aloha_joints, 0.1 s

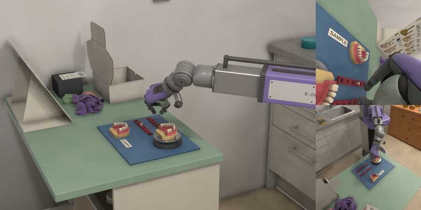R joints 25 93 123 -28 -53 -9, 671 -378 103, -18 -52 -84, 95 -31 -1, 0, tips 15 35 121, 16 62 122, 6 36 85, -8 31 77, -18 32 69. Torso joints 599. Base. Camera 889 1336 812, -12 -92 -37, -99 14 -2
[0.431, 1.622, 0.123, -0.480, -0.923, -0.162, 0.00, 0.015, 0.035, 0.121, 0.016, 0.062, 0.122, 0.006, 0.036, 0.085, -0.008, 0.031, 0.077, -0.018, 0.032, 0.069, 0.599, 0.000, 0.000, 0.000]

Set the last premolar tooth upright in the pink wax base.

[0.499, 1.610, 0.141, -0.296, -0.815, -0.438, 0.00, 0.015, 0.035, 0.121, 0.016, 0.061, 0.122, 0.006, 0.035, 0.084, -0.008, 0.031, 0.076, -0.017, 0.032, 0.068, 0.599, 0.000, 0.000, 0.000]
